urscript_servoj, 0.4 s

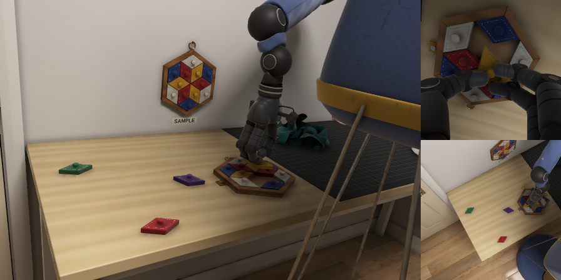R joints 82 35 -117 135 -71 -28 96, 429 -142 862, 2 1 -100, -2 100 1, 3, tips 0 -15 158, 15 13 160, -15 8 158. Torso joints 832. Base. Camera -49 601 1216, 62 -71 -34, -72 -69 12
servoj([1.4248, 0.6153, -2.0451, 2.3598, -1.2394, -0.4966, 1.6721])
rq_move(251)
set_thumb([0.000, -0.015, 0.158])
set_index([0.015, 0.013, 0.160])
set_middle([-0.015, 0.008, 0.158])
set_torso([0.832])
set_base([0.000, 0.000, 0.0000])

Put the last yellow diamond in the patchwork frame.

servoj([1.3922, 0.6449, -2.0898, 2.3846, -1.2263, -0.5602, 1.6625])
rq_move(255)
set_thumb([0.000, -0.012, 0.157])
set_index([0.015, 0.008, 0.158])
set_base([0.000, 0.000, -0.0003])
